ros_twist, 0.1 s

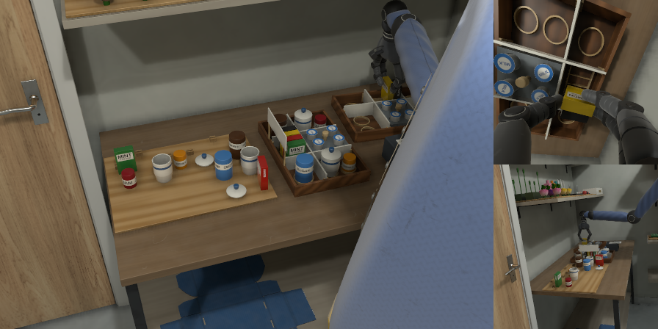R 571 -1018 104, -1 -14 -99, 87 -49 6, 38, tips 0 -32 176, 15 19 175, -15 38 178. Base. Camera 2 521 1021, 48 -62 -63, -80 -60 -2

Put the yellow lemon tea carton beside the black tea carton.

twist: {linear: {x: 0.008, y: 0.001, z: -0.015}, angular: {x: 0.00, y: 0.00, z: 0.00}}
gripper: {position: 0.023}
thumb: {thumb_x: 0.000, thumb_y: 0.000, thumb_z: 0.000}
index: {index_x: 0.000, index_y: 0.000, index_z: 0.000}
middle: {middle_x: 0.000, middle_y: 0.000, middle_z: 0.000}
cmd_vel: {linear: {x: 0.000, y: 0.000}, angular: {z: 0.00}}
